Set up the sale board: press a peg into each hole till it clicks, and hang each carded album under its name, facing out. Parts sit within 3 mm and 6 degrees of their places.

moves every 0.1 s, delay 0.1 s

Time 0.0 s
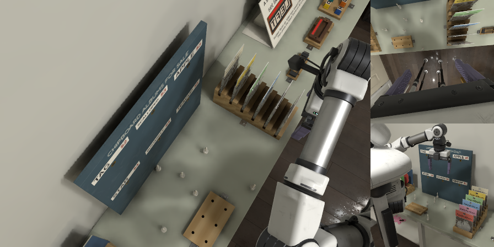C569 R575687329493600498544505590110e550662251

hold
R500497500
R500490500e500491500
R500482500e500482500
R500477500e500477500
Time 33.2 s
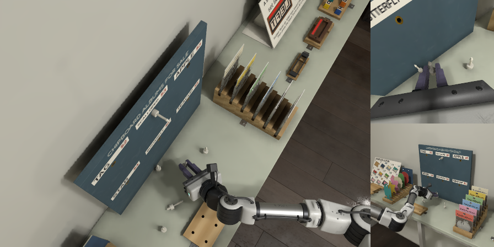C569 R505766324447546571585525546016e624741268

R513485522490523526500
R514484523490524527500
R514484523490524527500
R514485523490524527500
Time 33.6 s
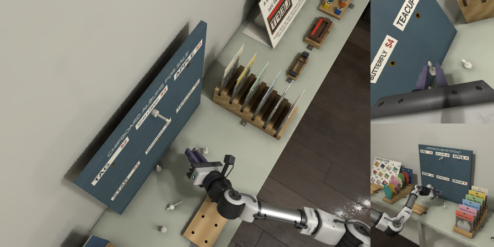C569 R510760332456540580579560514016e622750261

R515485523490524527500
R515486522490524527500
R515486522490524527500
R515486522490524527500
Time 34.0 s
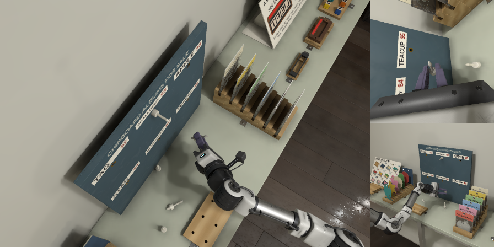C569 R516754342471538588547586479016e615755257

R515486522490524527500
R514487521490524527500
R512488520490522525500
R508489520491519522500
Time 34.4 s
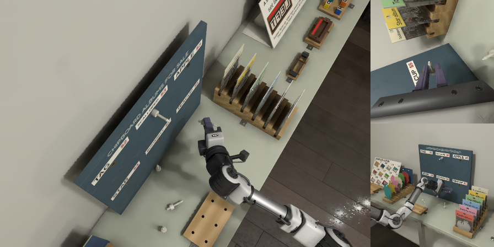C569 R523747353488544589492589455016e603752257

R499491520494515517500
R489494520496510511500
R483497517498505506500
R483499513
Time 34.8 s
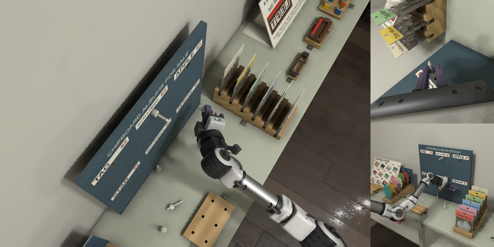C569 R520745361494548587468582452016e594744261

R489500507
R496499502
hold
hold
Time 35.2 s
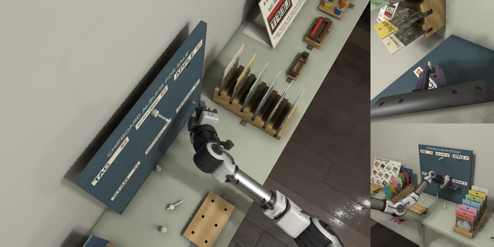C569 R517745363494548587468582453016e591741262

R496501502
R492501505
R492501505
R493500505499500500500
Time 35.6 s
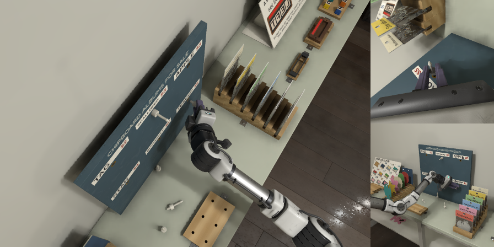C569 R515745365494548587468582453016e589739262

R493500504
R493499504500500500500
R493500504
R493500505
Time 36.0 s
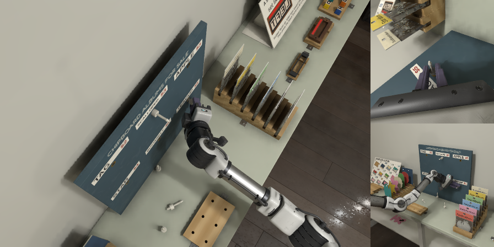C569 R512745366495549587468582452017e586736263

R493500504
R493501505
hold
hold
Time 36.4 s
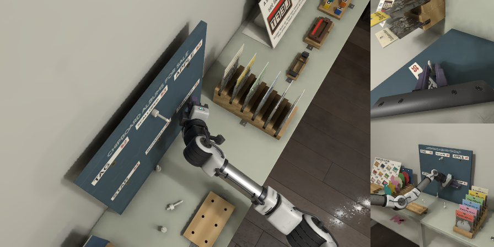C569 R511745367495549587468582452017e584734263

R498501501
R500501500
R501501499
R502501499
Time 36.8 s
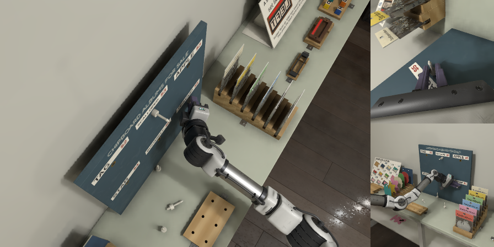C569 R511745367494549587468582452017e585735263

hold
hold
R501501499500500499517
R500501499
hold
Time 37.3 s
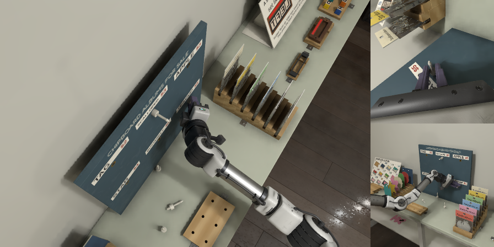C569 R511745367494548587468582452017e585735263

R500501500499500500500
hold
R500499500
hold
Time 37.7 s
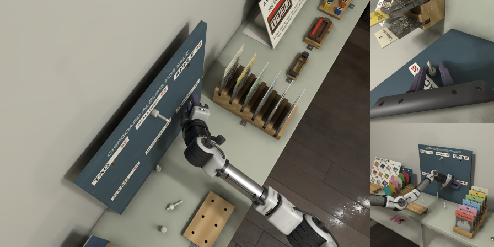C569 R511745367494549587468582452034e585735263

hold
hold
R506498493e510507500
R513496484500500500504e518516499
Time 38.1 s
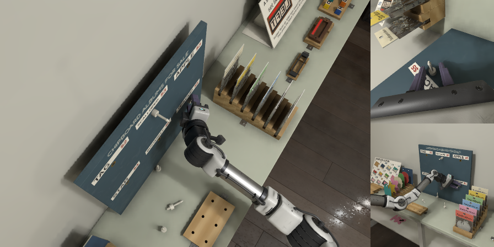C569 R511745367494549587468582452034e585735263

R517496473498498500500e524524495
R516497463495495500500
R505502456489489499500
R490508453482483498506
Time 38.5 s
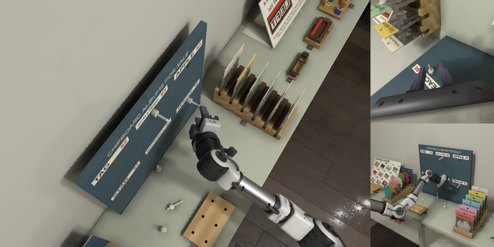C569 R518743353489553584471579446036e594744261

R481512450478479498500
R477512448476477498500
R476512446476477498500
R476512446476477498500
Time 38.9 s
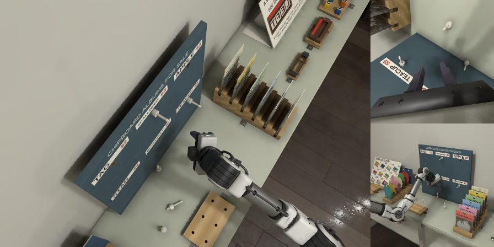C569 R510748332469577556495557418040e596748259

R476512445475476498500
R478510445475476498505
R479510445476477498500e485490501
R480512447477478498500
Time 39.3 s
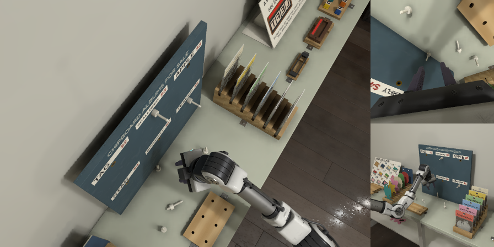C569 R499754305459591507532521408040e589744259

R482516454480481499500
R484521462484485499500
R489523477490491499500
R493521490
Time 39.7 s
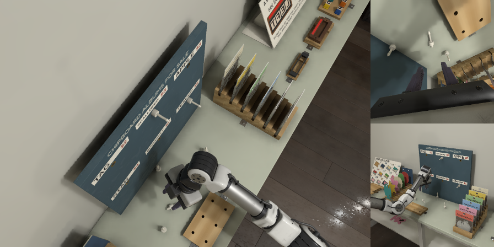C569 R493761290463590478551500414045e584743257

R497512498
R499504500500500501503
hold
hold
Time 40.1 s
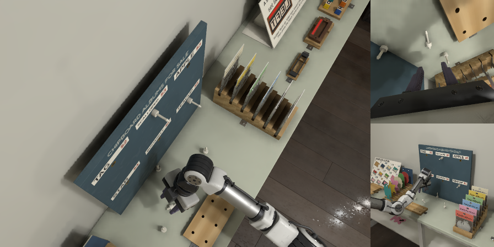C569 R492765289462590476553499415045e583745255

hold
R500500500500500500494
hold
hold
R502507501500501500485
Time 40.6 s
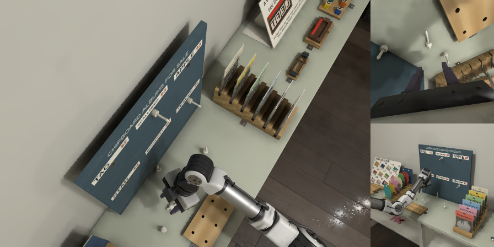C569 R492765289462590476553499415044e583745255

R504515502500502500500
R505521503500502499500
R505523503501502499500
R505524503501502500500
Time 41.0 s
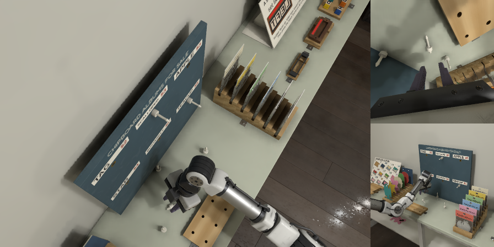C569 R493771290462590477551499414033e585747254

R505524503500502501500
R504522502500502500500
R502521501
R500518500
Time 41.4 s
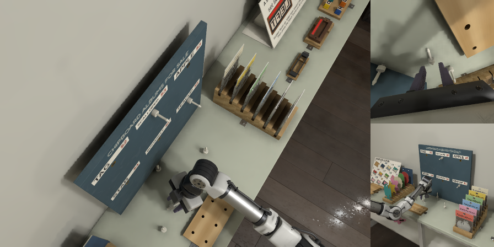C569 R495781291462590479548500412033e588752252

R500516500
R500509500
hold
hold
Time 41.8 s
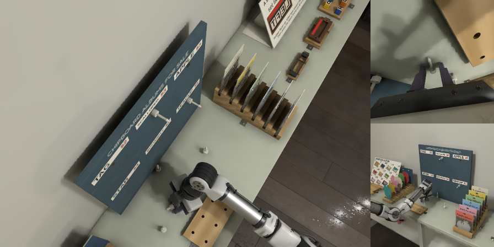C569 R495788291462590479548499412033e588753250

R500500500500500500467
R500500500
hold
hold
hold
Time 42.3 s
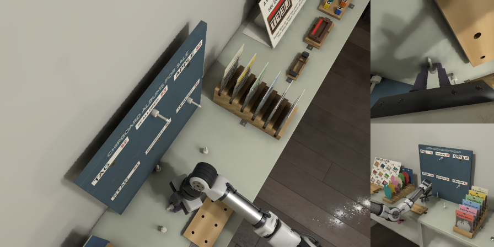C569 R495787291462590479548500412017e588753250

hold
R500499500
R500494500
R500487500
R500480500
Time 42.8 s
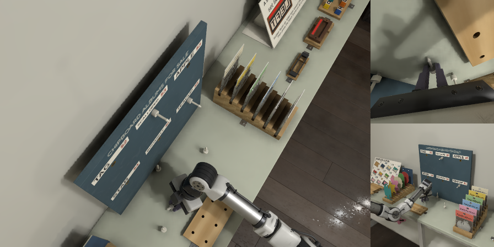C569 R495786291462590479548500412017e588753251

R500476500
R500478500
R500484500
R499491500
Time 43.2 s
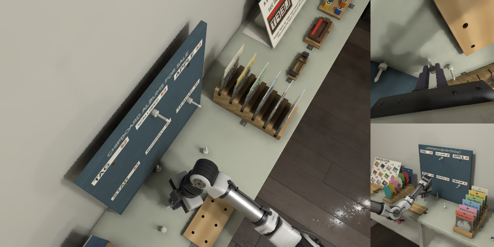C569 R495777291462590479548500412017e587751252

hold
hold
hold
R498497500503503500500
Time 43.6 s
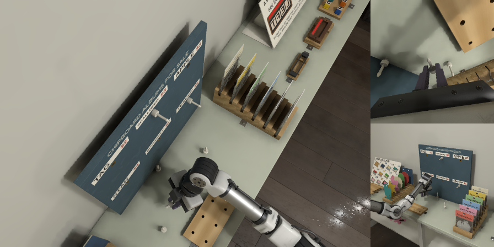C569 R495775291462590479548500412017e587750253

R496494500507507500500
R493490500511511499500
R491485501515515499500
R488481501520519499500
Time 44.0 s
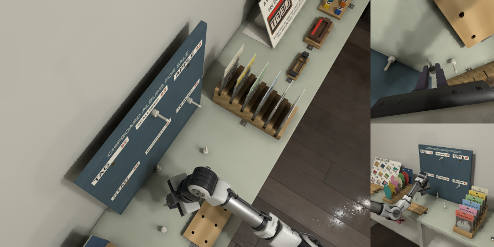C569 R493771291461592495536511407017e587752251

R487477501524523499500e494502494
R487473500526525498500
R487471500527526498500
R487472499527526499500
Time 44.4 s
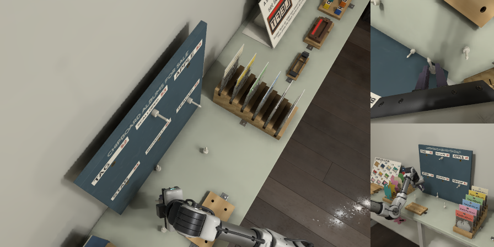C569 R486759291472584546500548412017e582751248

R488471499527525499500
R488472500525524499500
R487474501522521499500
R483481505516516499500
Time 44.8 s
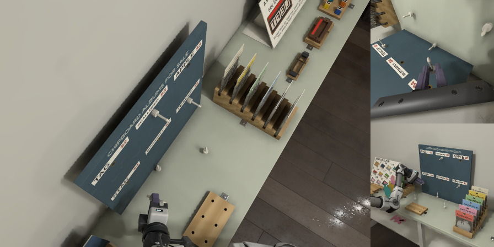C569 R481747291496560580474576441017e568743245

R479488510511511500500
R479494512506505500500
R482498512
R489500507
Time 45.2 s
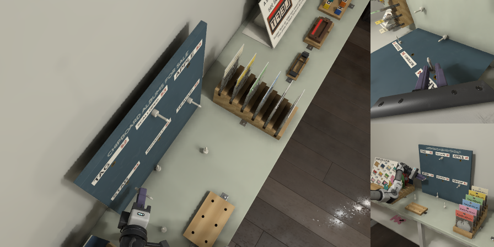C569 R473744295505551586468582453017e559735242

hold
hold
hold
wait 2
R497501503500499501500
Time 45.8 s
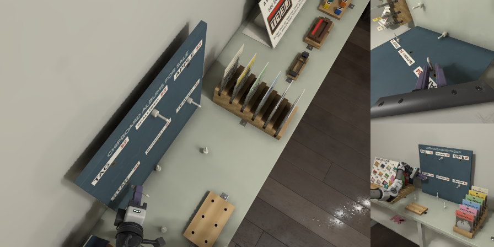C569 R471744296504551586468582452017e557733241

R493502506501498502500
R492501506501498502500
R492500505
R493500505
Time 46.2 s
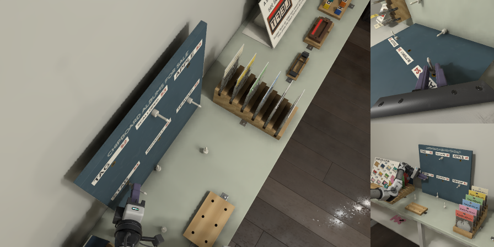C569 R469744298501551586468582452017e556732241

R494500504
R494501504
R493501505
R492501505
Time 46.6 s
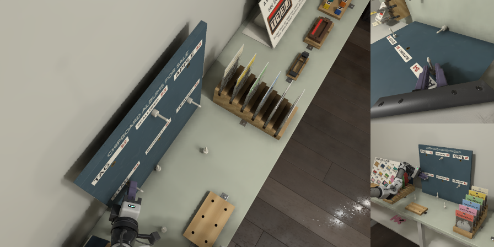C569 R467744300502551586468582453017e554730240

R493501505
hold
R495501504
hold
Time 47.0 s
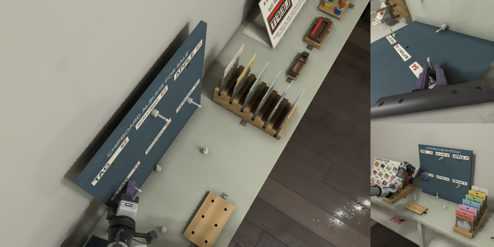C569 R465744300503551586468582452017e552728239

hold
R498501502
R500501501
R501501500
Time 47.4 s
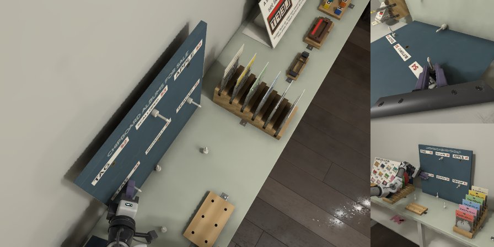C569 R465744300502551586468582452017e552728239

R502501500
hold
hold
R501501500499500500517
R500501500
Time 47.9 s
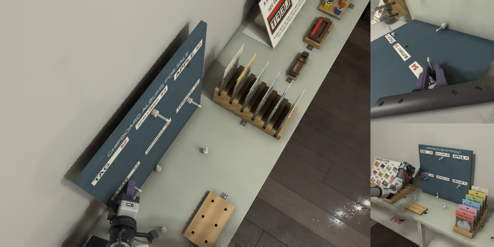C569 R465744300500550586468582452017e554729240

hold
hold
hold
hold
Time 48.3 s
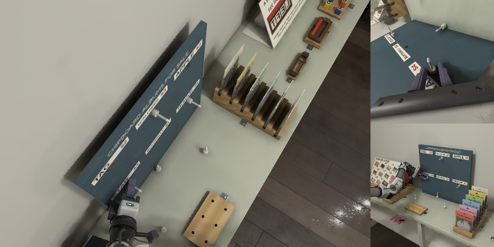C569 R465745300500551586468581452034e554729240

hold
R506497493
R513495484501500499500
R520495475502497497504e518519509
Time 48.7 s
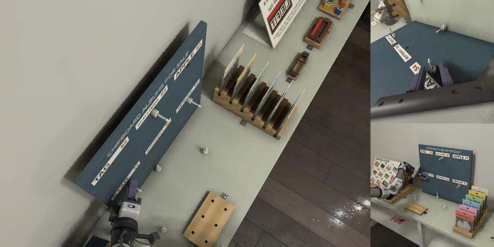C569 R467744298501551586468581452034e555730240

R524495471503493493500
R521500476506487487500
R514505484509481481500
R511509488510477477500
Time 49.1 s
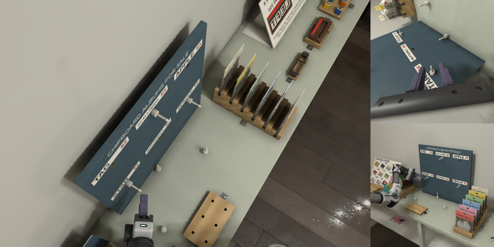C569 R477743287492544590493589456038e567742246

R510510489511475475500
R509510489511475475500
R508511489511475475503e533505518
R508512489511475475500e534501520
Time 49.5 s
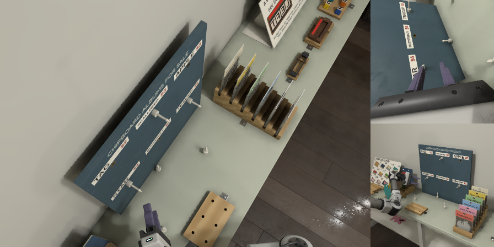C569 R481748282472535589540589477041e582747253

R509511489511475475500
R509511488511474476500
R509512488510474476500
R510513488510475475500
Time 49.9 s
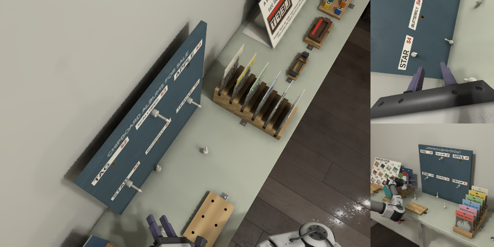C569 R484752277454535582569571509041e593746259

R510513488511475475504
R510513487511475475500e524472523
R511514487510475476500
R511515488510475476497
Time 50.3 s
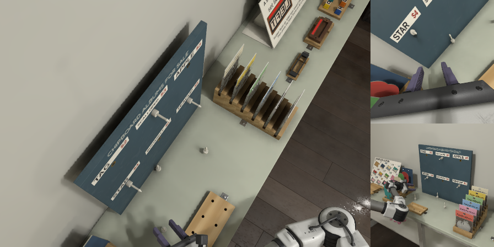C569 R489758272440542568580537547045e605737268

R510516490510476477500
R507518493508480480500
R503520495506484484500
R498520500504490491500
